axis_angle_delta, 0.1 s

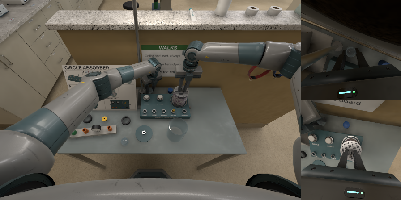R 615 -190 160, 0 0 -100, 0 -100 0, 21. L 724 2 19, 11 8 -99, 50 -86 -1, 38. Base. Head 0 55. Camera 129 -1 750, 57 0 -82, 0 -100 0

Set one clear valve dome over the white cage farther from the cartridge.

right position: 0.0 0.0 0.0; gripper: 1.9
left position: 0.0 0.0 0.0; gripper: 3.6
base: 0.0 0.0 0.0
